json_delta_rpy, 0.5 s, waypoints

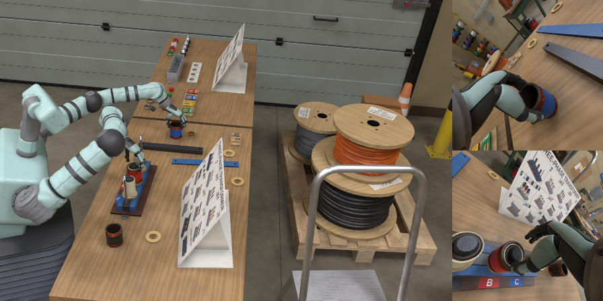R 479 19 962, 0 0 -100, 60 -80 0, 57, tips 13 4 105, 18 74 105, 3 74 105. L 743 364 878, 0 0 -100, -91 42 0, 53, tips 13 -6 105, 18 -73 106, 3 -71 106. Base. Camera 235 -1467 2085, 32 75 -58, 93 -35 6

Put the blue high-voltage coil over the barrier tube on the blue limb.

{"right": {"position": {"x": 7.8, "y": -86.8, "z": 34.8}, "rotation": {"roll": 0.0, "pitch": -0.2, "yaw": 16.5}, "grip": 0.84, "thumb": {"thumb_x": 0.0, "thumb_y": -5.5, "thumb_z": 0.0}, "index": {"index_x": 0.0, "index_y": 5.5, "index_z": 0.2}, "middle": {"middle_x": 0.0, "middle_y": 5.7, "middle_z": 0.2}}, "left": {"position": {"x": -0.6, "y": -2.3, "z": 8.6}, "rotation": {"roll": 0.0, "pitch": 0.1, "yaw": 0.0}, "grip": 0.46, "thumb": {"thumb_x": 0.8, "thumb_y": -19.6, "thumb_z": -2.0}, "index": {"index_x": -1.0, "index_y": 7.4, "index_z": -0.1}, "middle": {"middle_x": -0.1, "middle_y": 6.5, "middle_z": -1.2}}, "base": {"forward": 0.0, "left": -0.1, "turn_left": 0.0}}
